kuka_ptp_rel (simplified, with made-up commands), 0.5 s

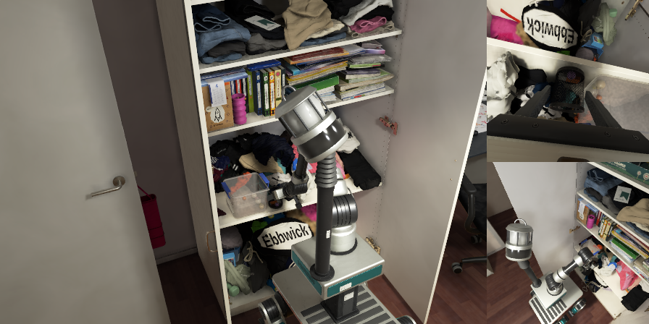R joints 14 49 10 127 -5 -42 -6, 582 -21 731, 75 4 -66, -2 100 4, 88. Torso joints 112. Camera -1032 794 2110, 78 -31 -54, -41 -91 -7

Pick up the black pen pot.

PTP_REL {A1 -0.13, A2 0.45, A3 -0.03, A4 -0.69, A5 0.07, A6 0.24, A7 -0.02}
GRIP(88.0)
